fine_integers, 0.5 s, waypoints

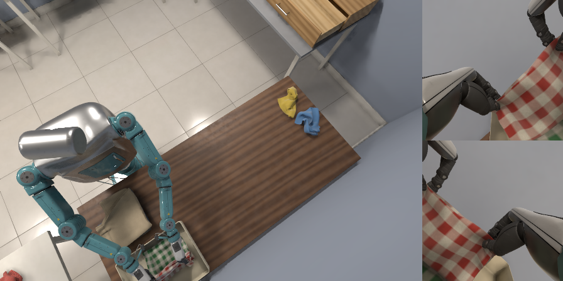R 786 -81 145, 60 8 -80, 79 11 60, 0, tips 18 33 124, 21 48 125, 4 47 125. L 784 98 143, 60 -6 -80, -80 8 -60, 1, tips 9 -32 124, 21 -46 124, 4 -50 127. Base. Camera 650 355 1487, -24 16 -96, 55 83 0
78639,-8050,14541,17327,19915,6674,0,1787,3279,12392,2099,4783,12482,427,4699,12544,78444,9818,14328,-17726,19502,-6510,92,901,-3214,12446,2090,-4613,12423,359,-4998,12700,0,0,0

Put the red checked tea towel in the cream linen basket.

70394,-8097,7873,19236,22180,3123,0,1994,6970,10590,1769,2244,10996,577,3365,11764,70228,9779,7744,-19716,21779,-3038,0,1990,-7476,10373,1770,-2247,11071,551,-3418,11763,-5,21,0
